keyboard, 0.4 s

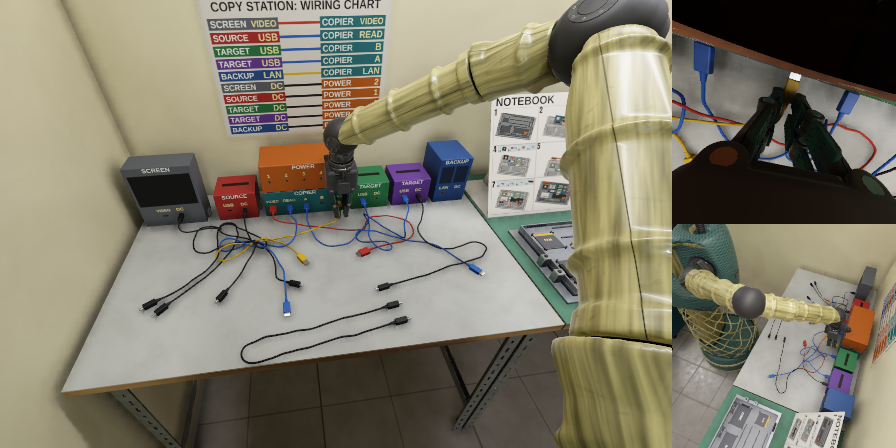R 12 565 746, 0 99 12, 99 -1 14, 14. Base. Head -18 40. Camera 1413, 0 64 77, 100 0 0

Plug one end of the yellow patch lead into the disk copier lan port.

> a1 w3 x9
